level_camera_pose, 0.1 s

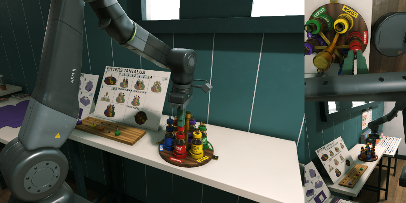R 96 339 683, 0 100 0, -43 0 -90, 6. Base. Camera 494, -1 35 94, 100 2 0
R524585421500600500457500410006 B500500500

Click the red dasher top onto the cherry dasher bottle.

R524585421500600500457500410020
